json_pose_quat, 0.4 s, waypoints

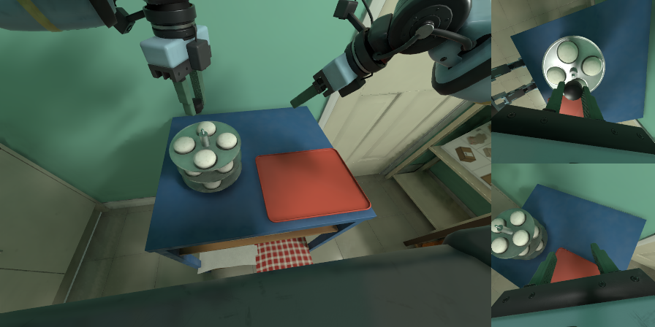R 556 -202 1034, 48 37 -80, 62 -79 1, 66. L 528 56 1051, -1 1 -100, 87 -48 -1, 32. Base. Camera 206 -10 1249, 60 -8 -79, -13 -99 0
{"right": {"position": [0.556, -0.202, 1.034], "rotation": [0.102, -0.895, -0.311, -0.302], "gripper": 0.066}, "left": {"position": [0.528, 0.056, 1.051], "rotation": [0.004, -0.861, -0.508, 0.001], "gripper": 0.032}, "base": [0.000, 0.000, 0.000]}

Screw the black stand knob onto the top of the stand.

{"right": {"position": [0.556, -0.201, 1.034]}, "left": {"position": [0.529, 0.055, 1.044], "rotation": [0.003, -0.861, -0.508, 0.002], "gripper": 0.000}}
